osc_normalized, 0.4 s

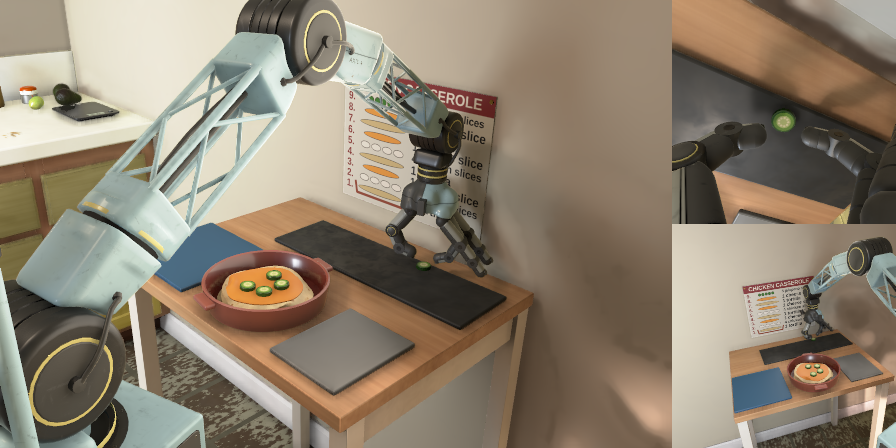R 876 -120 895, -1 1 -100, 9 -100 -1, 37, tips 0 -31 157, 30 125 157, 0 29 160, -30 125 157. Base. Camera -273 -534 1496, 80 44 -40, 49 -87 2

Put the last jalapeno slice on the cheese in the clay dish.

[0.022, -0.016, -0.023, 0.002, -0.007, -0.011, 0.51, 0.000, 0.000, 0.000, 0.000, 0.000, 0.000, 0.000, 0.000, 0.000, 0.000, 0.000, 0.000, 0.000, 0.000, 0.000]
